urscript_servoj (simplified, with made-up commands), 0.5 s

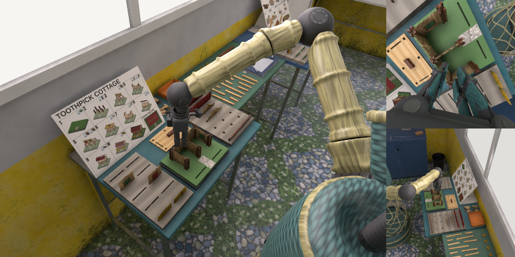R joints 129 33 52 114 -64 -67 19, 655 -93 136, 0 -1 -100, -72 70 -1, 22. Torso joints 511. Camera 193 370 890, 45 -52 -72, -74 -68 3
servoj([2.2565, 0.5693, 0.9065, 1.9909, -1.1199, -1.1647, 0.3321])
rq_move(205)
set_torso([0.511])

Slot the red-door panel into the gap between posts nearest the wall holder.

servoj([2.1462, 0.4401, 1.0461, 1.9226, -1.1472, -1.1867, -0.1658])
